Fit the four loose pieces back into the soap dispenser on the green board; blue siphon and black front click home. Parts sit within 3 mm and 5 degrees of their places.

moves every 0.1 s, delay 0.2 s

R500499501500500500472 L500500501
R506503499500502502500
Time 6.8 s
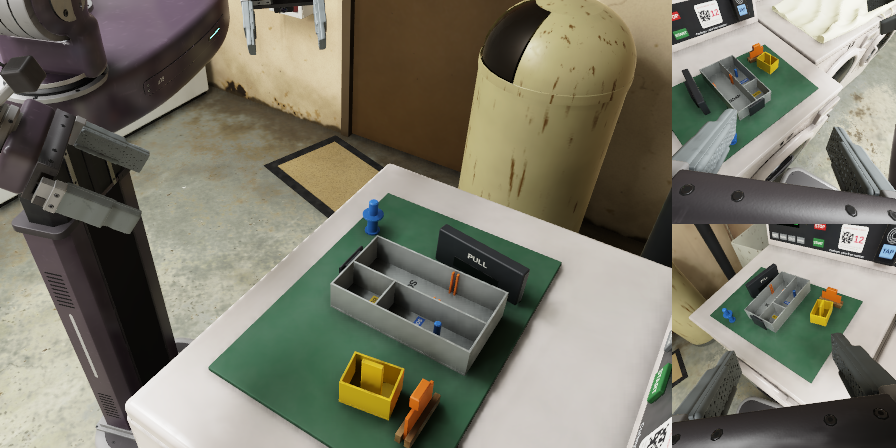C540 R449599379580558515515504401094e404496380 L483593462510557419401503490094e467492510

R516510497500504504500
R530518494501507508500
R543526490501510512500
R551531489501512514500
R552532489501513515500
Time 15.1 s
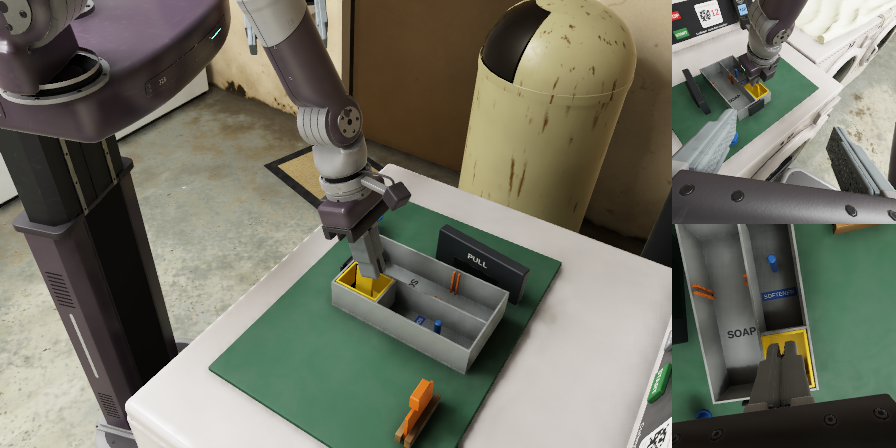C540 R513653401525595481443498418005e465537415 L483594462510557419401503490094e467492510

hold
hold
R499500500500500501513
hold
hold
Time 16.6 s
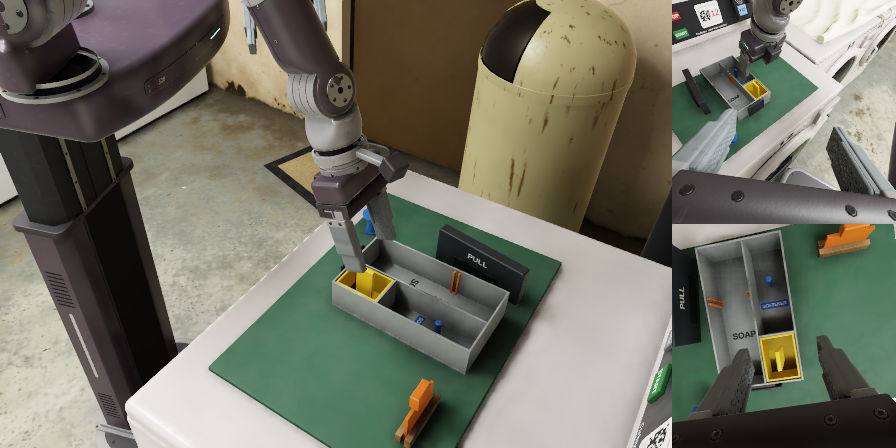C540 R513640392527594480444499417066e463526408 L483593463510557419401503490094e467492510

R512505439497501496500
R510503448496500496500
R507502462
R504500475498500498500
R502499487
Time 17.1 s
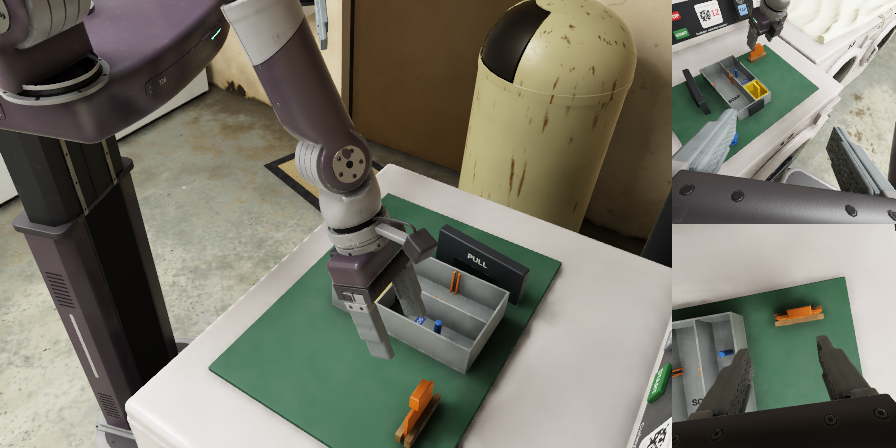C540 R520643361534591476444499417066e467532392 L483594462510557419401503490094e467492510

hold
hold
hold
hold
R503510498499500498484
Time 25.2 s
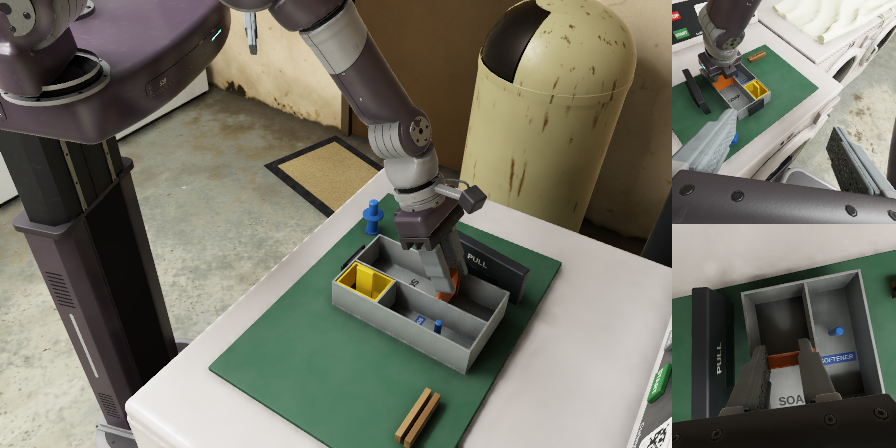C540 R541656400534590474442499419036e478549417 L483594462510557419401503490094e467492510

hold
R498498500
R495489503
R491479506500499500522
R489468509500497499500
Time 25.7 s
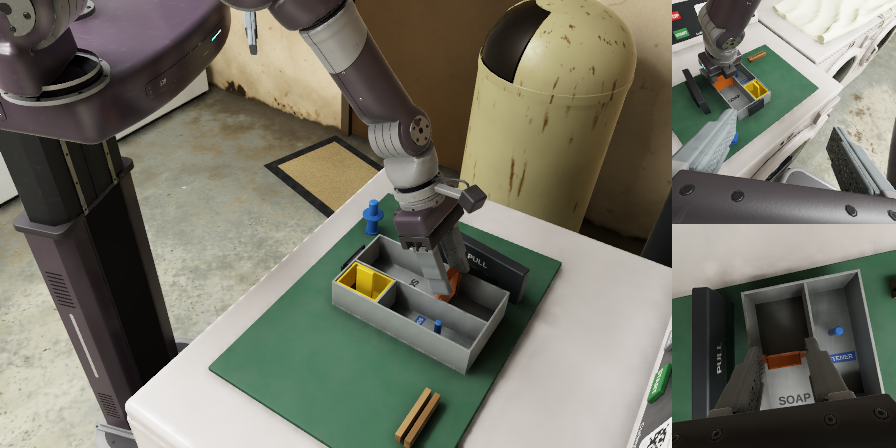C540 R541655400534590474442499419044e477547417 L483594462510557419401503490094e467492510

R488465512500492499500
R485477519500483500500
R482493525500475500500
R480501527500471499500
R480502528501470499500
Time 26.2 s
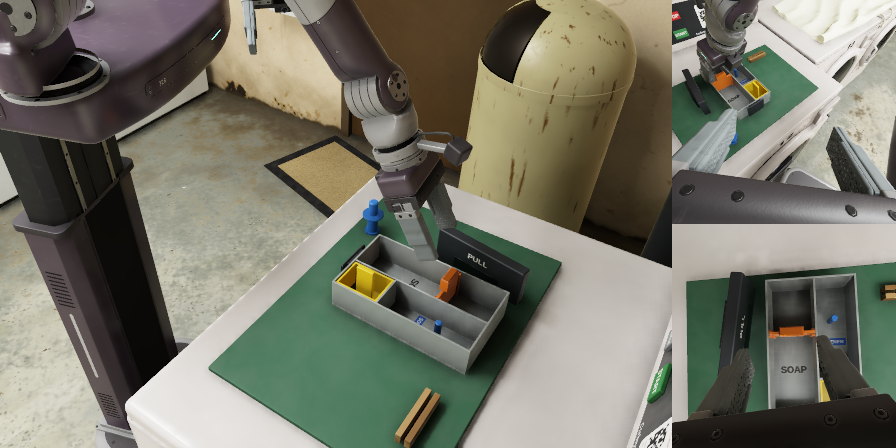C540 R534643409541590483462499407066e469534419 L483594462510557419401503490094e467492510

R479502529501470499500
R478502529501470499500
R478502529500470498500
R478503529501470498500e492499500
R478503529501471499500e500496500
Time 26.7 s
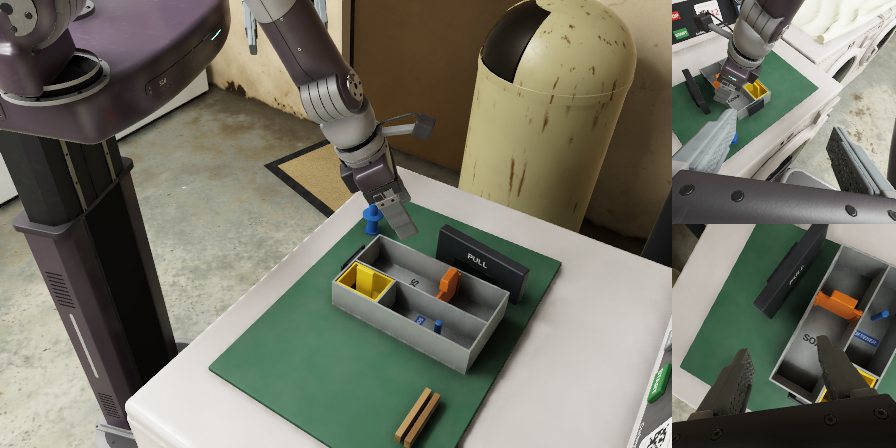C540 R524644424546589508516500401066e459534419 L483594462510557419401503490094e467492510

R478502528501471499500e506493500 Le498501500
R479502526501472499500e507495500
R482501522501476499500e508496501 Le497500500
R486501517501482499500e505499501
R490501511500489499500e502500501
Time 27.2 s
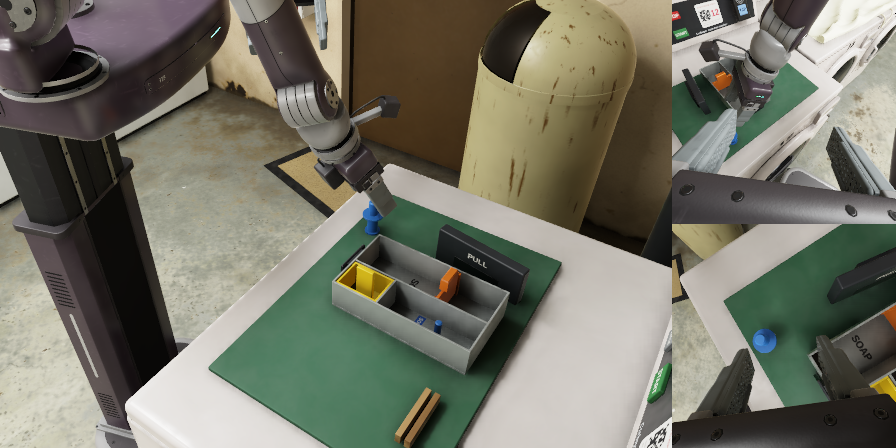C540 R514645437538588530561500421066e461531420 L483594462510557419401503490094e467492510

R495499505500494500500
R498499502
hold
hold
R504509504500501500468
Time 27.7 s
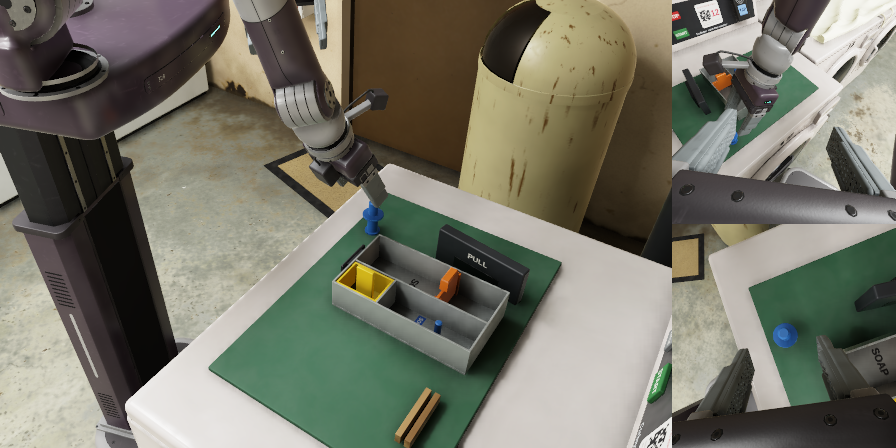C540 R511645440534588534570500428066e462531420 L483594462510557419401503490094e467492510

R508518508
R510522510
R511521510
R509518509501500499500
R505513506
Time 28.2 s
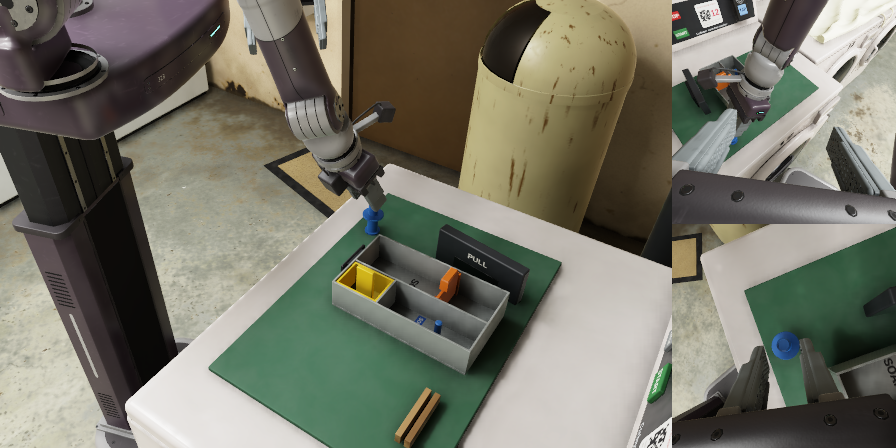C540 R515654444534588534569501428034e466540423 L483594462510557419401503490094e467492510

R502506503
R500501501
hold
R499499500500500500466
hold
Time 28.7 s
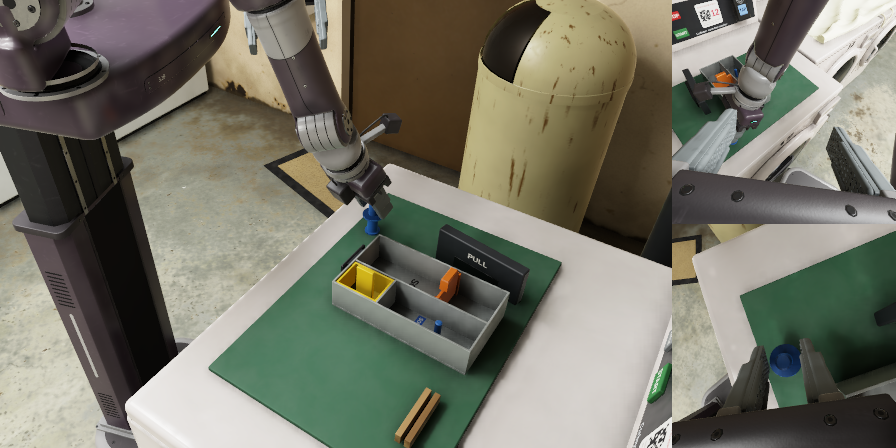C540 R517658446535587534569501428034e467544423 L483594462510557419401503490094e467492510

hold
hold
R498498499
R498489499
R498477500
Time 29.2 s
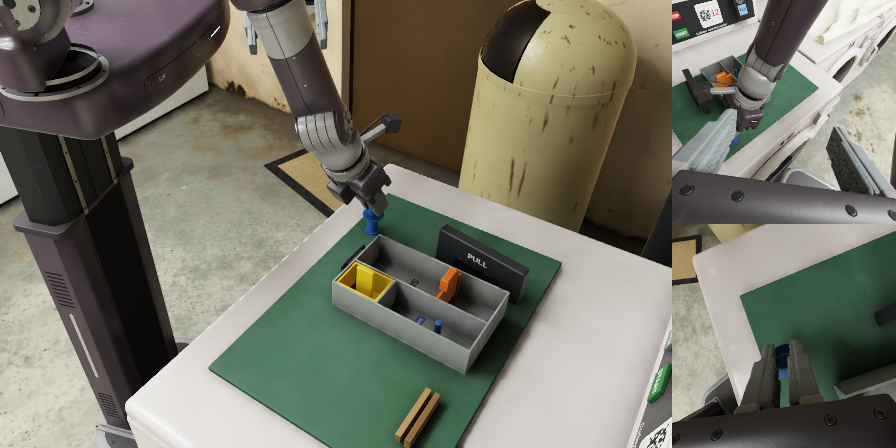C540 R517658446535587534569501428014e467544423 L483594462510557419401503490094e467492510

R499464500
R498458500
R498463500
R498474500
R499487500
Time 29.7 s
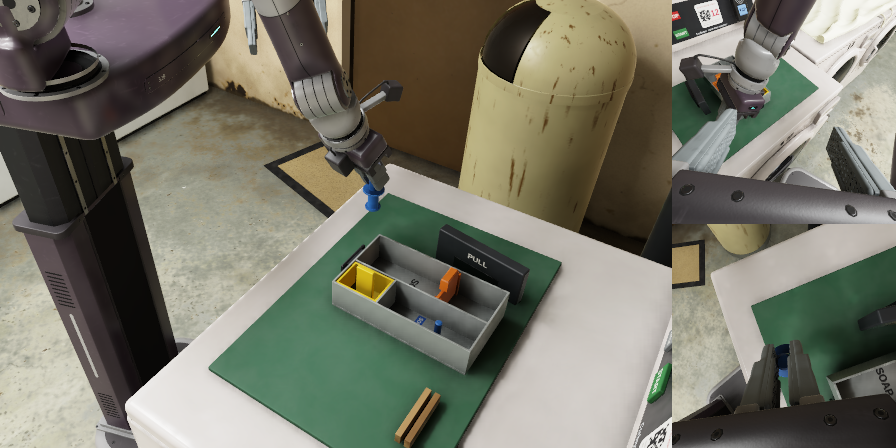C540 R517641446535587534569500428014e464528423 L483594462510557419401503490094e467492510

hold
hold
hold
R502499491500502500500
R506499479500505500500
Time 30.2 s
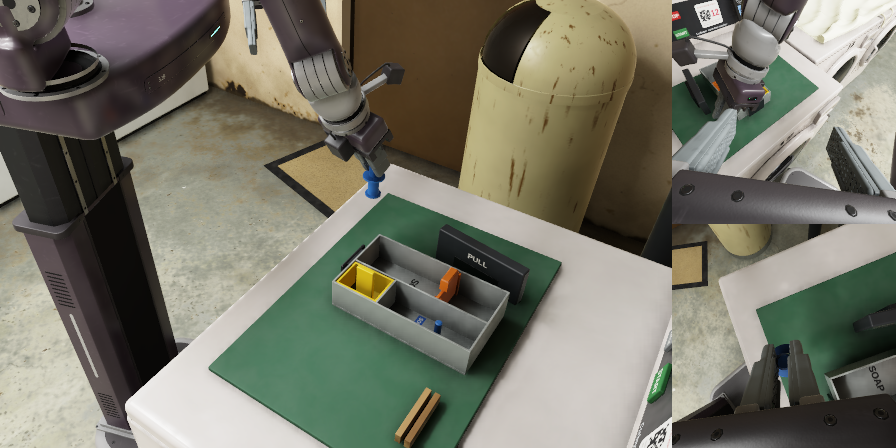C540 R517638446535587534569501428014e464525423 L483594462510557419401503490094e467492510

R511499464500509500500
R515499453499512500500
R517499447499513500500
R518499444499514499500
R518499444499514499500
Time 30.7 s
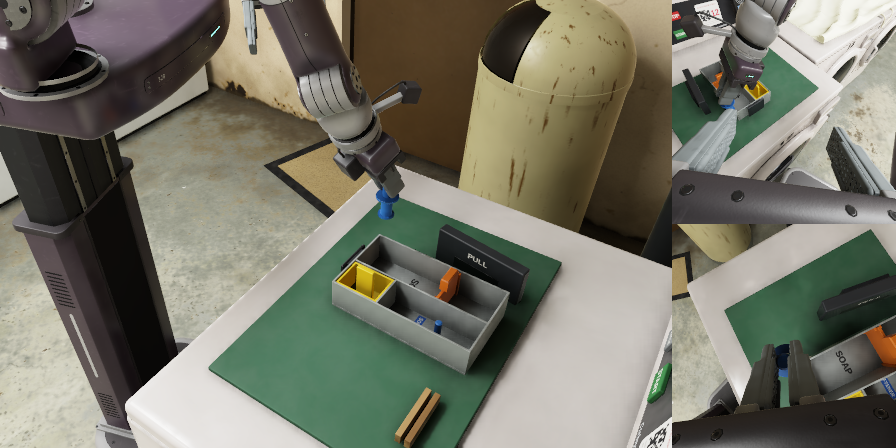C540 R523638429539587529558501419014e466525416 L483594462510557419401503490094e467492510

R518498443499515500500
R517498445499514500500
R516499449499513500500
R513500457499511499500
R510500466499509499500
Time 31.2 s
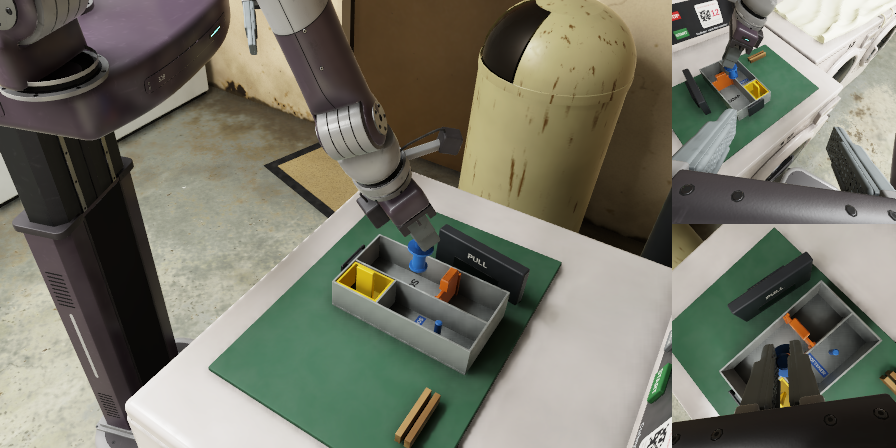C540 R533638397545588517534501406014e472527400 L483594462510557419401503490094e467492510

R507501475499507500500
R505501484499505500500
R502501492
hold
hold
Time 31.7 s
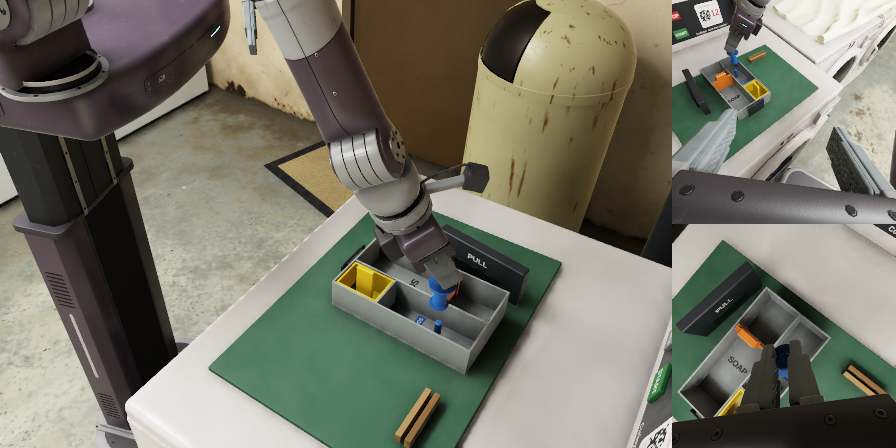C540 R537639386547587511524500403014e474529394 L483594462510557419401503490094e467492510

hold
hold
R500503501
R501506501
R501507501500500499500
R500507501
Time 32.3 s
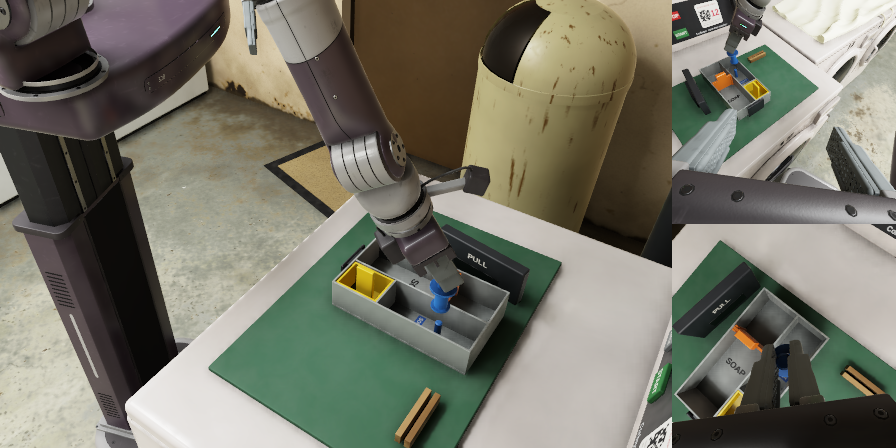C540 R537641386547587511524500403014e474531394 L483594462510557419401503490094e467492510

R499508501
R499509501
R499509501
R499508500
R500508500
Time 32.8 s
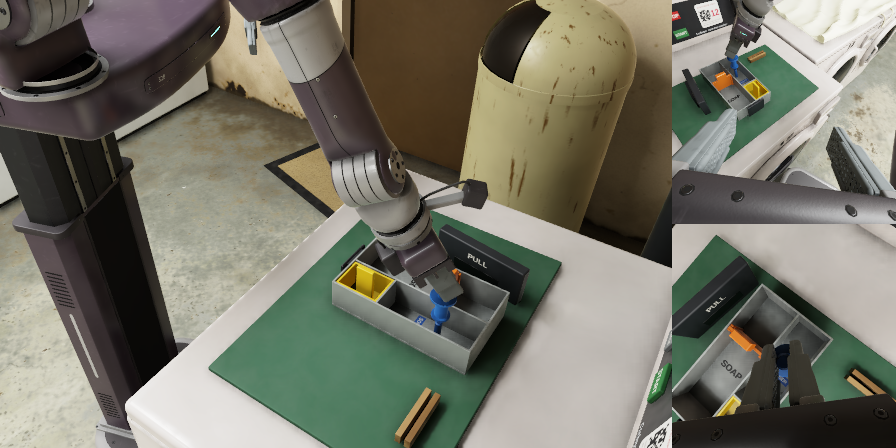C540 R537646386548587511524500403014e475536394 L483594462510557419401503490094e467492510

R499510500
R499516500
R499521500
R499520500
R499516500
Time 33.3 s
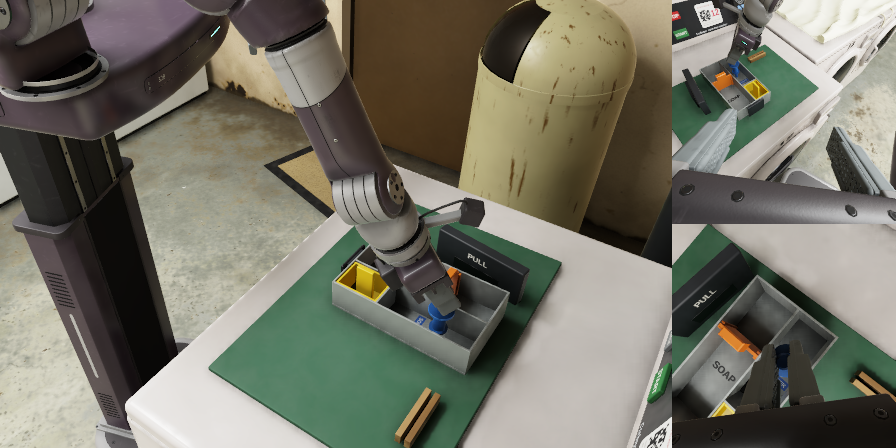C540 R537654386548587511524500403014e476544394 L483594462510557419401503490094e467492510

R499513500
R499514500
R499515500
R499514500
R499509501
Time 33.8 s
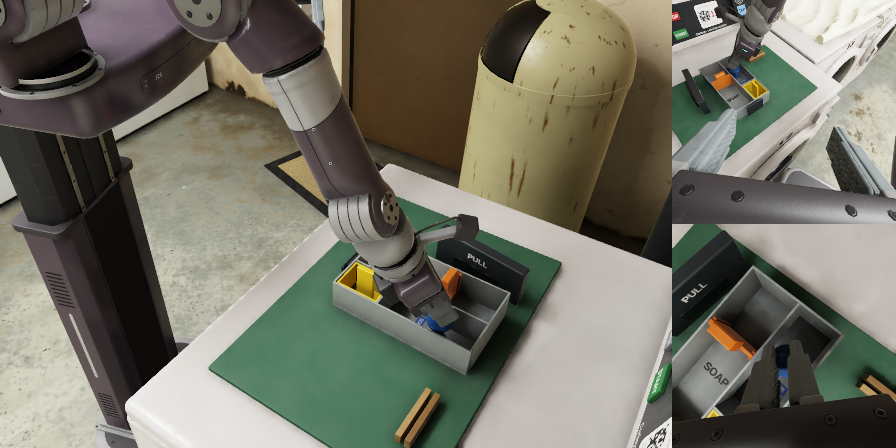C540 R537657386550586512524500403014e476548393 L482593463510557419401504490094e467492510

R499504501500500502500
R499500501
R499496501
R499495501
hold
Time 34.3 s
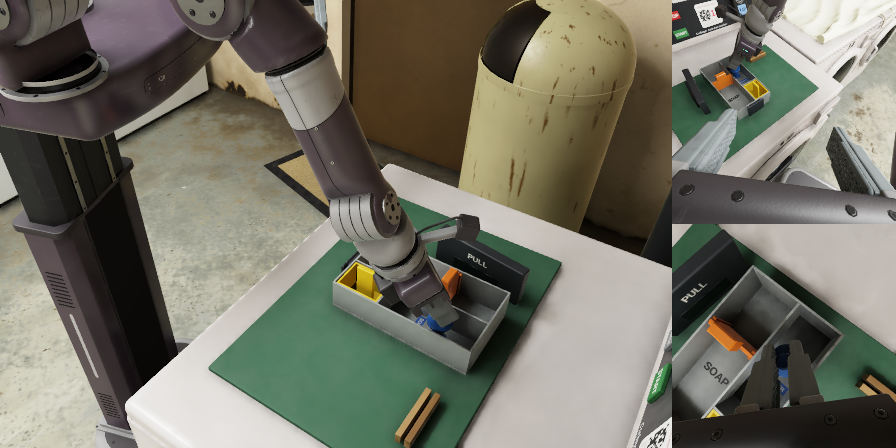C540 R538657386548587512524500403014e475547393 L483594462510557419401503490094e467492510

hold
hold
hold
hold
R499500500
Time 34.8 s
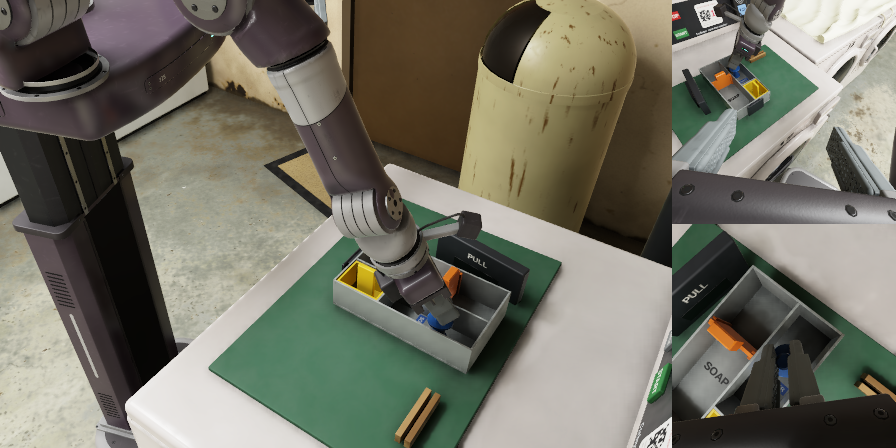C540 R538656386548587511524499403014e476546394 L483594462510557419401503490094e467492510

R498501501501500500514
R498500501
hold
hold
R498499501 L500500499500500500472
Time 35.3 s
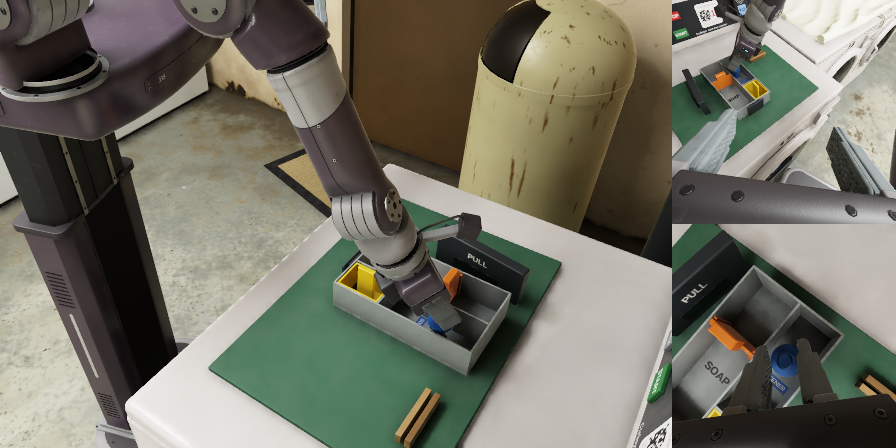C540 R538656386548587512524500403028e476546393 L483594462510557419401503490094e467492510

R494491499 L507505495501498501500
R489481498500500500522 L515511490502495501500
R486469496 L527518483504492502500
R481463493 L536523477505489503500
R469467484 L541527474506487504500
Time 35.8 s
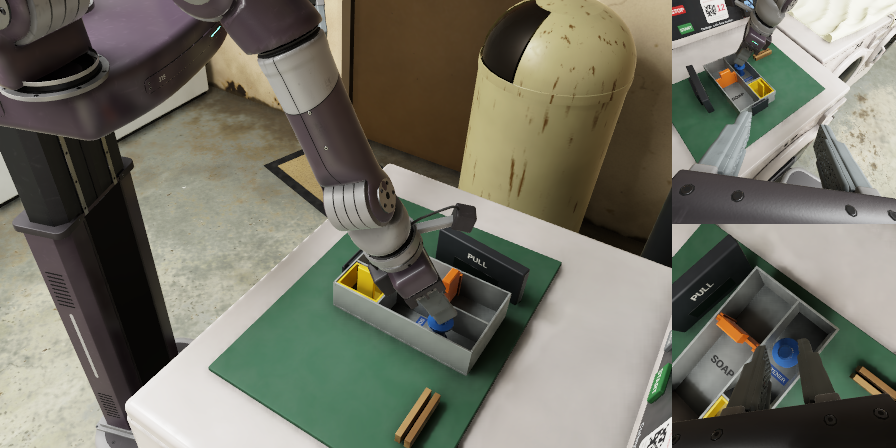C540 R534649385548587512524500403051e472539393 L490598458514560421401501484066e472495506

R456477475 L543528474506486504500
R449482470 L543528473506486503500
R447484469 L543528473507486503500
R446485470 L543528473507486503500
R447485470 L543528474506486503500
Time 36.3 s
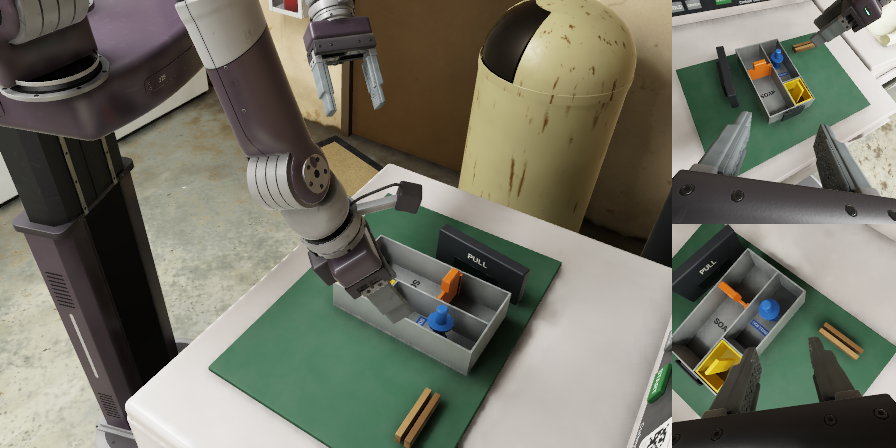C540 R513636372549586512524500403050e457524386 L513614443525570433408497462066e483507490

R447484470499500501500 L543528474506486503500
R449484471 L543528475506486504500
R453486474 L543528475506486504500
R460488478 L542527475506487503500
R471491484 L538523478506488502500
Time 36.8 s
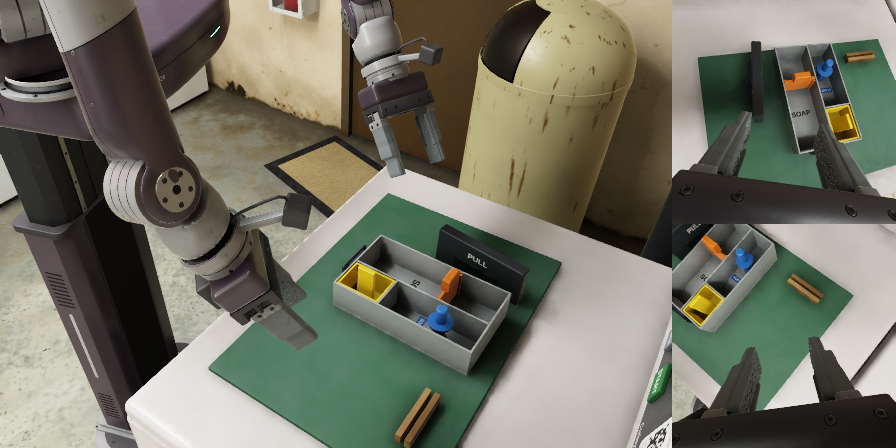C540 R487628357549586512524500403050e440516378 L536631429533579449420496441066e492522475

R481494490 L532519482505490502500
R489497496 L524513488503492501500
L516508492502495500500
L508502497501497500500
hold
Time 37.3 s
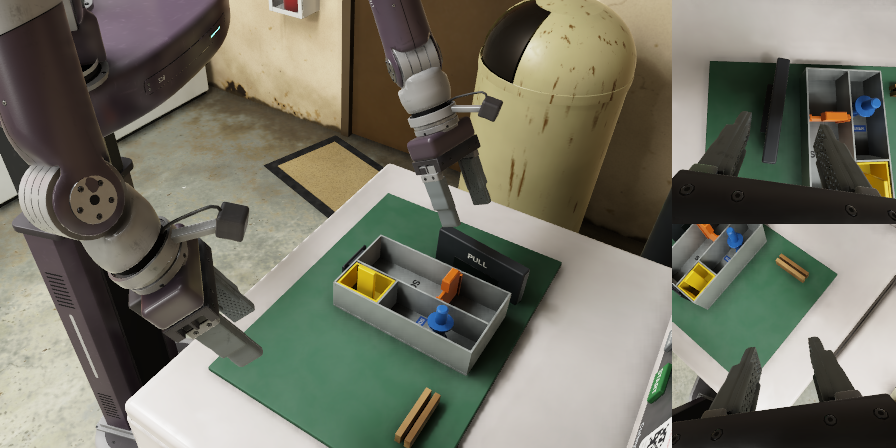C540 R478625351549587512524500403050e435513376 L551641420537585462430498429066e498534466

hold
L500499501
hold
hold
hold
R500498502 L499498502
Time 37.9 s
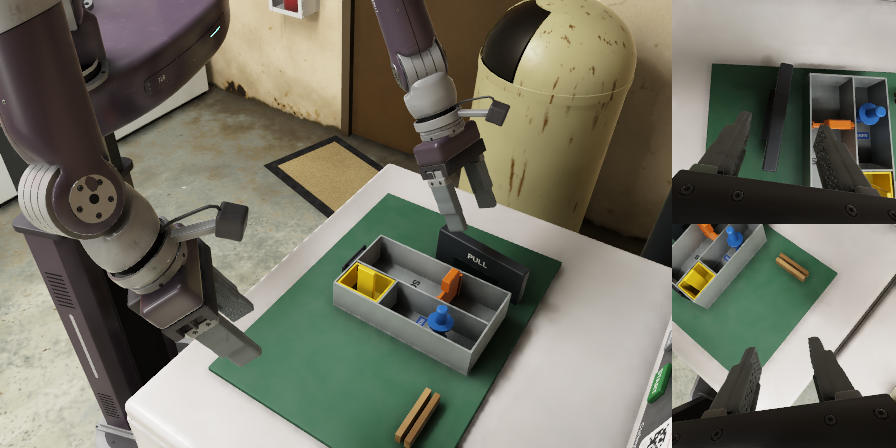C540 R478625351548587512524500403050e435513376 L552641419537585462431499428066e499535466

R500498503 L498498503
hold
hold
hold
L504509498500501499471
L509520495
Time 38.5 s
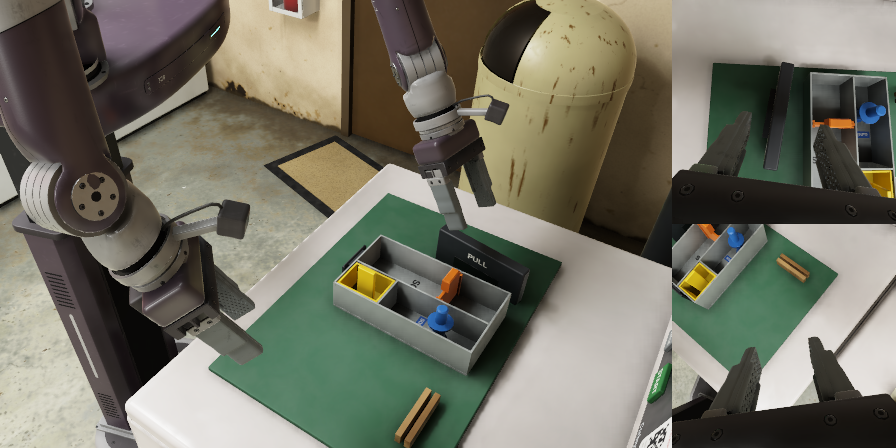C540 R478625352548587512524500403050e435513376 L552641420537585462431498428066e498534466

L511525494
L511523494500500499500
L509518494
L506513495
L503506498
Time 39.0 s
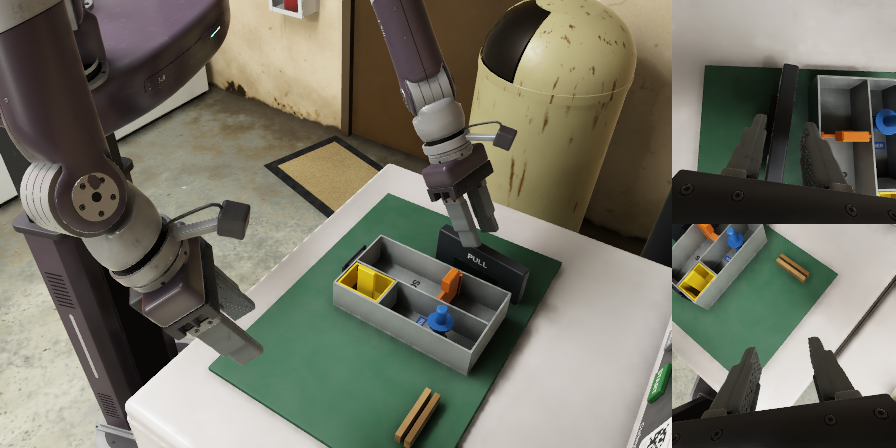C540 R478625351548587512524500403050e435513376 L557651417538585463430500428037e502547463

hold
hold
L499499502500500500463
hold
hold
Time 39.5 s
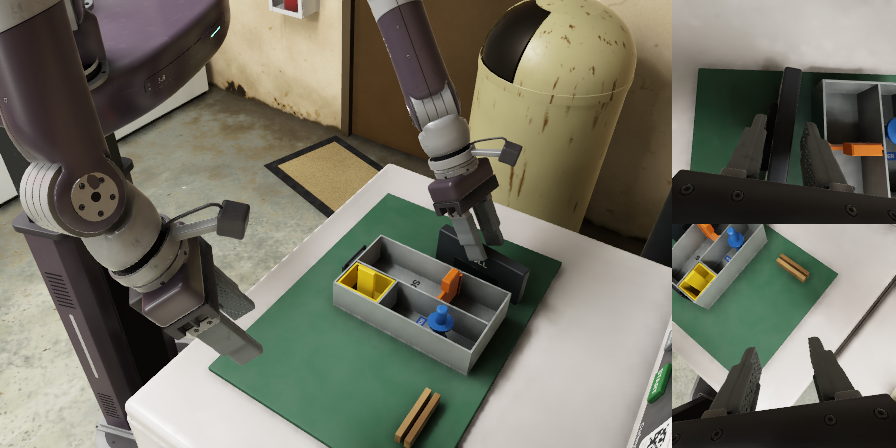C540 R478625352549587512524500403050e435513376 L558654415538584462430500428037e503549463

L499499501
L499497501
L499488501
L499476501
L498465502
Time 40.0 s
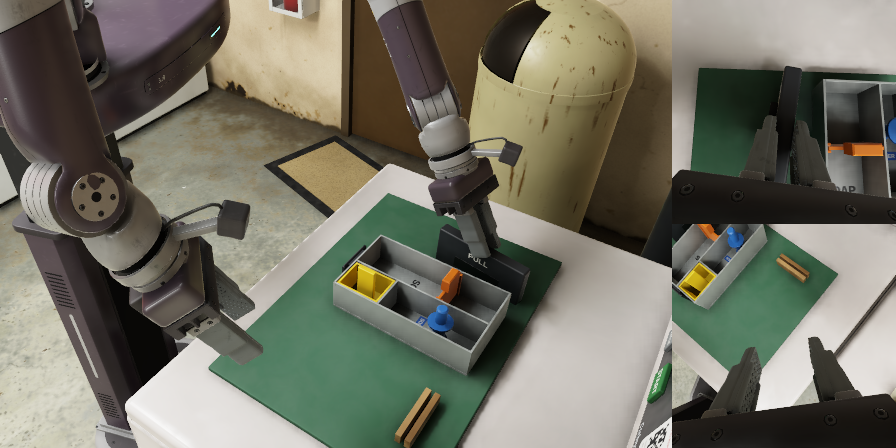C540 R478625352548587512524500403050e435513376 L558653415538585463430500428018e503547463

L498458502
L497464503
L498474502500500500500
L498487502
hold
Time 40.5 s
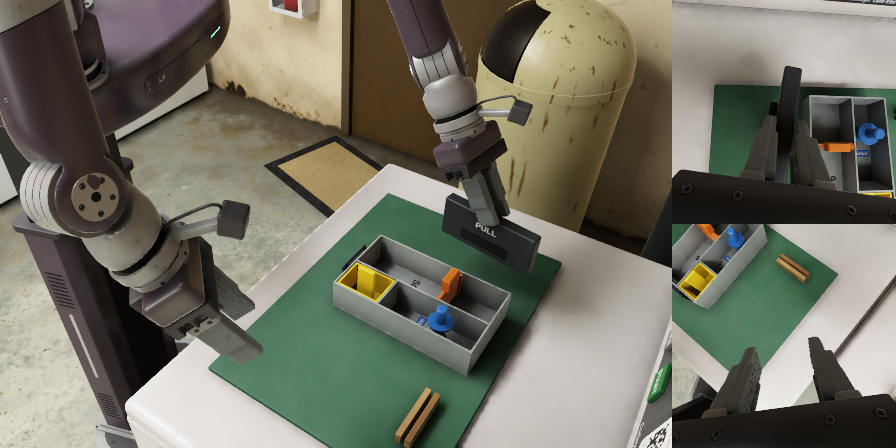C540 R478625352549587512524500403050e435513376 L558636415539584462430500428018e501532464

L499499501
hold
hold
L493499502500505500500
L486499501500510500500
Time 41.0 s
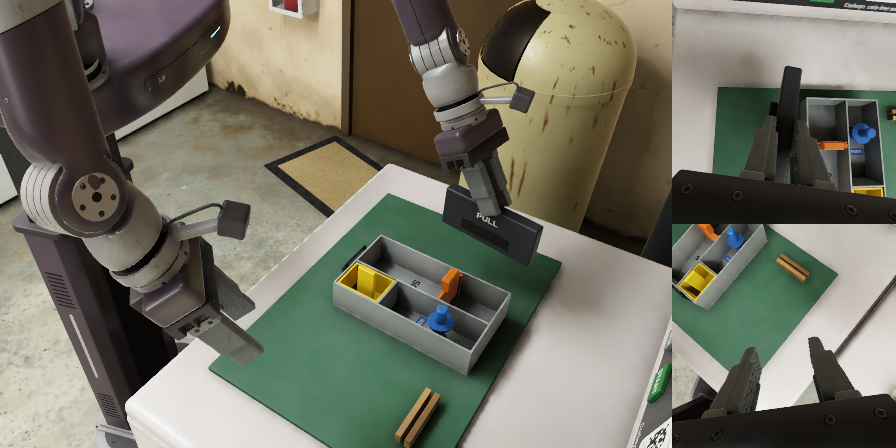C540 R478625352548587512524500403050e435513376 L558634415539584462430500428018e501531464

L477499501500517500500
L469499501500523500500
L464500502500526500500
L463500502500526500500
L463500503500527500500
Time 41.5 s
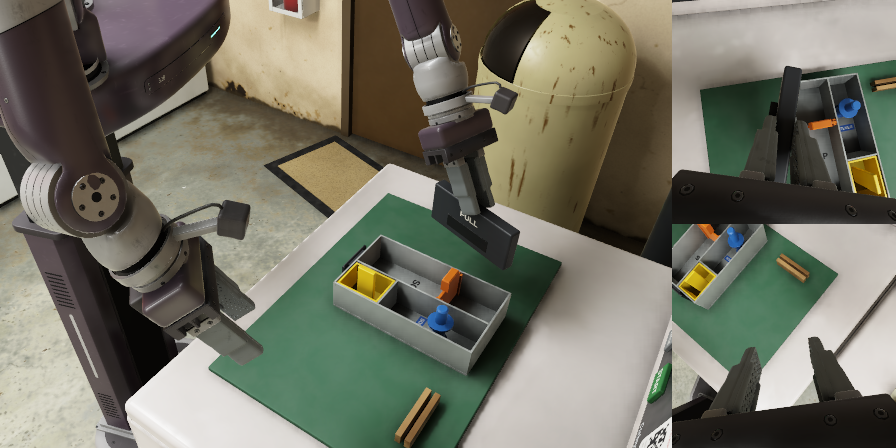C540 R478625352548587512524500403050e435513376 L548634415527584453413500450018e501527466

L463500502500527500500
L463500503500528500500
L463500503500527500500
L463500503500527500500
L464500503501527500500
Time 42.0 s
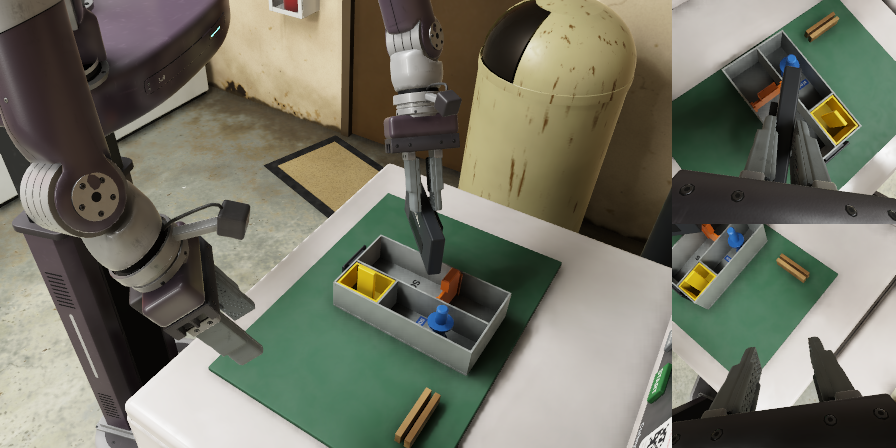C540 R478625352548587512524500403050e435513376 L529634415502584446400501498018e500524467

L465499504501527500500
L466499504500526500500
L471500503500522501500
L477502503500517501500
L484502503500512500500
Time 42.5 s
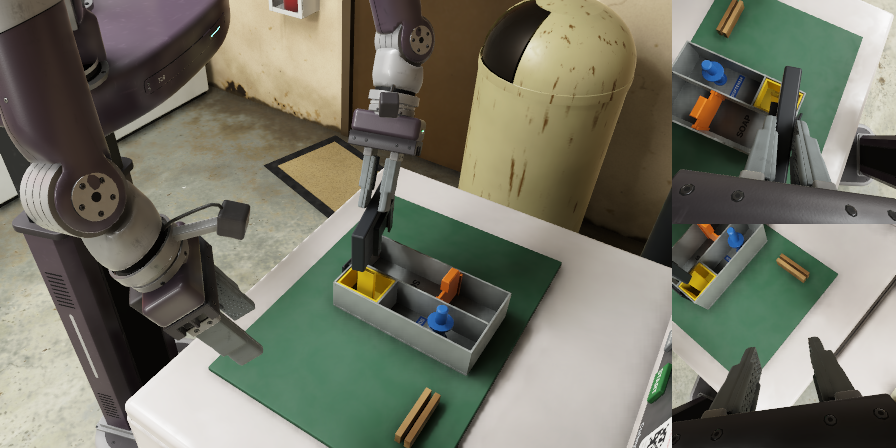C540 R478625352548587512524500403050e435513376 L511634416478584451410502544018e498524465

L489502503500508500500
L493501502500505500500
hold
hold
hold
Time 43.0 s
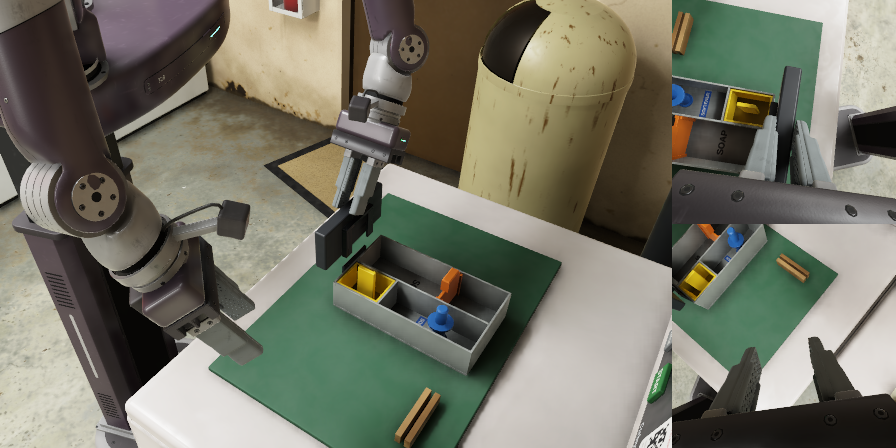C540 R478625352548587512524500403050e435513376 L505635417469584456419501559018e497525464

L498503503
L497508503
L498510502
L499511502
L499510502
L499509501
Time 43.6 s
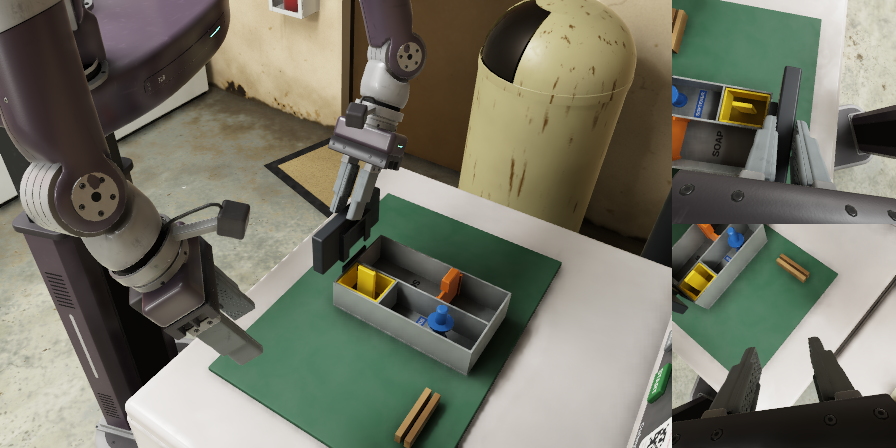C540 R478625352548587512524500403050e435513376 L504639417469584456419501559018e498528463

L500513501
L499518502
L499522501
L500522501
L500518501
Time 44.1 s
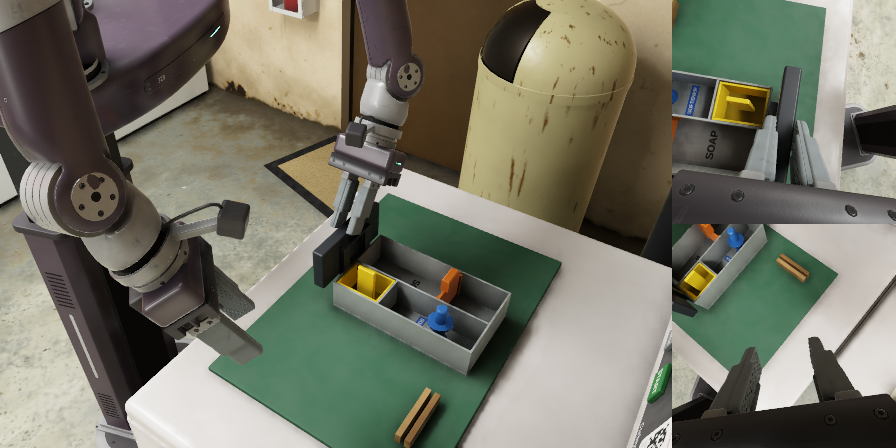C540 R478625352548587512524500403050e435513376 L504647417469584456419501559018e500536461

L500514501
L499511501
L499513501
L499514501
L499513501
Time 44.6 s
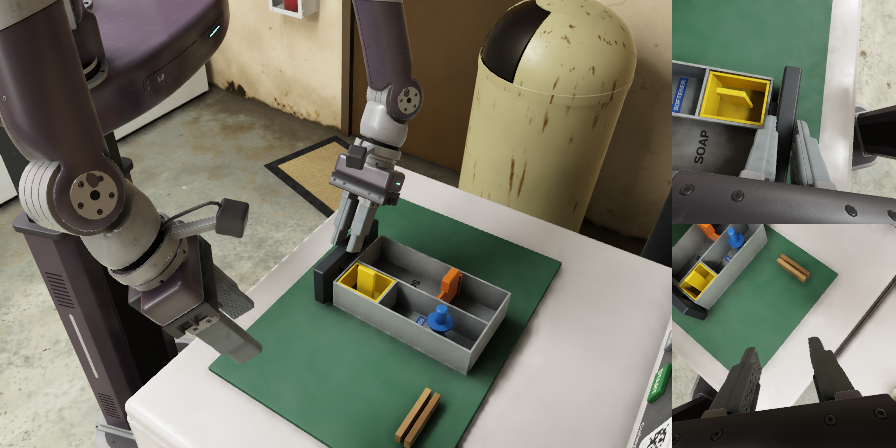C540 R477624352549587512524500403050e435513376 L504653417469584455419502559018e501541461

L500508501
L500503501
L499499501
L499495501500500499500
L499494501
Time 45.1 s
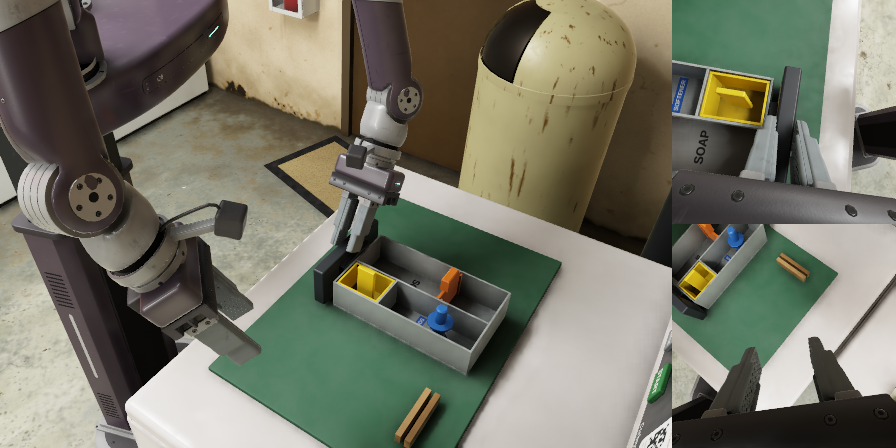C540 R478625351549587512524500403050e435514376 L504653417469584456419501559018e501541461

hold
hold
hold
hold
hold
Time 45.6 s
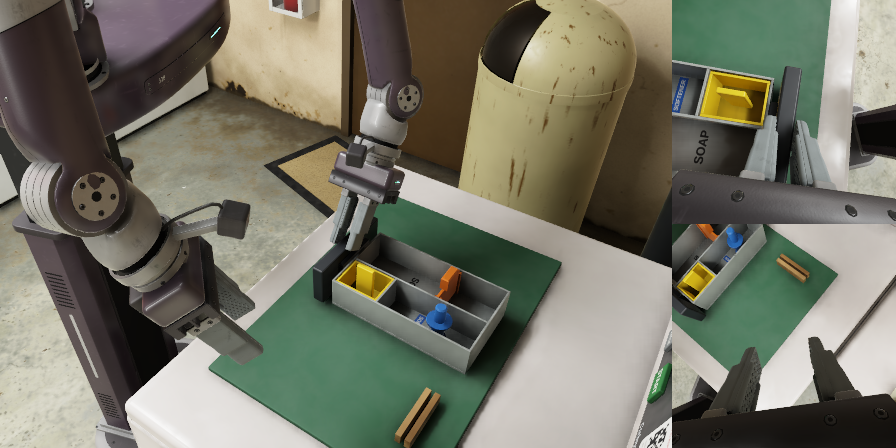C540 R478625352549587512524500403050e435513376 L504652417469584457419500559018e501540461

hold
hold
L500500501
L500502501499500499513
L500502501
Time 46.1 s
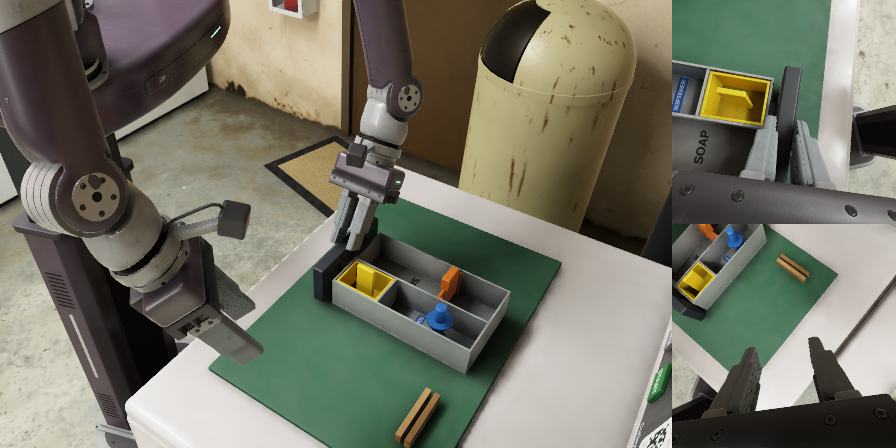C540 R478625352548587512524500403050e435513376 L504652417469584456419500559018e501540461

hold
hold
L500498502
L502490506
L505480510500500500519
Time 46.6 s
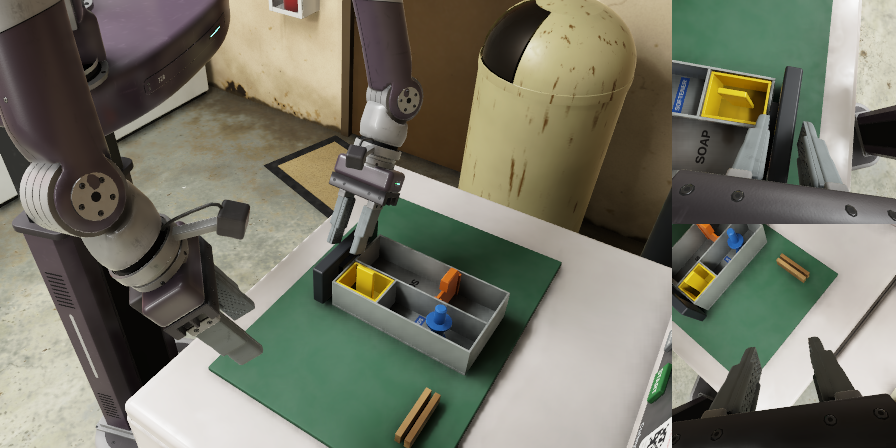C540 R478625352548587512524500403050e435513376 L504653417469584456419501559031e501540461

L504468513
L500459515
L489455523
L478456530
R499499501500500500500 L475460531
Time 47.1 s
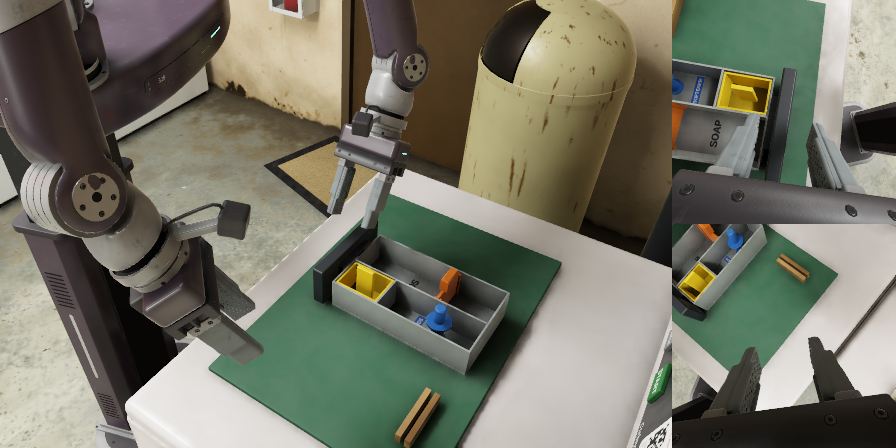C540 R478625352548587512524500403050e435513376 L506638423470584456419502558050e499523468

L477466527
L483476520
L488484514
L493492508
hold
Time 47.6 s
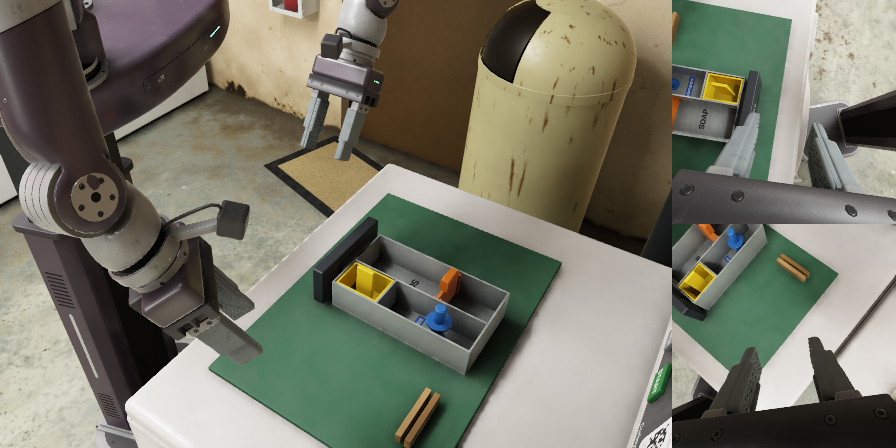C540 R478625352548587512524500403050e435513376 L496621435470584455419502558050e493508475

R499499502
hold
hold
hold
hold
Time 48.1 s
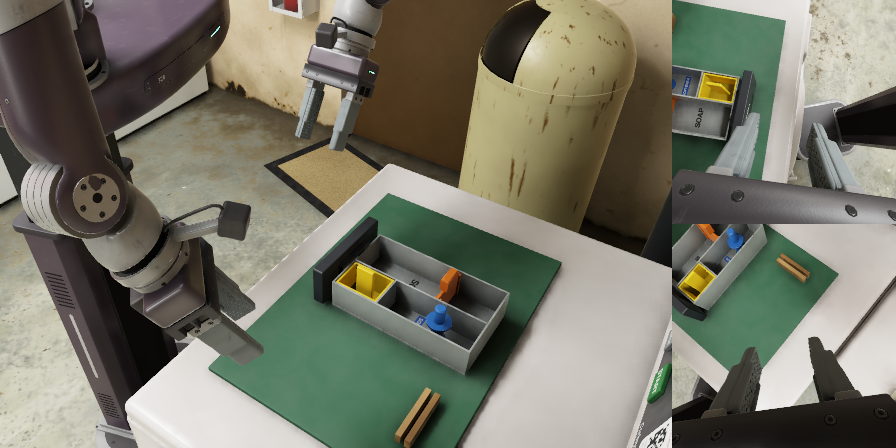C540 R478625352548587512524500403050e435513376 L494620437469584456419501559050e492506477

hold
hold
hold
hold
hold
